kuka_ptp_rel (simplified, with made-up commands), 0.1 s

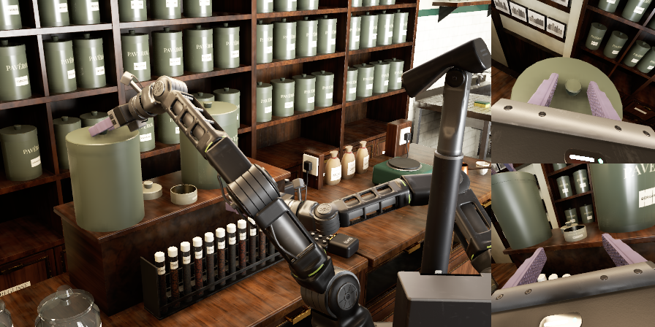R joints -17 64 59 105 13 -45 111, 389 426 305, 46 89 0, 89 -46 0, 102. L joints -52 -16 -71 57 117 -57 25, 350 793 524, 39 79 -46, 90 -44 1, 55. Torso joints 587. Camera -1006 340 907, 94 5 -33, 5 -100 0

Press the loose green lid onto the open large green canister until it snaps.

L: PTP_REL {A1 0.30, A2 -0.03, A3 0.41, A4 -0.01, A5 -0.03, A6 -0.13, A7 -0.06}
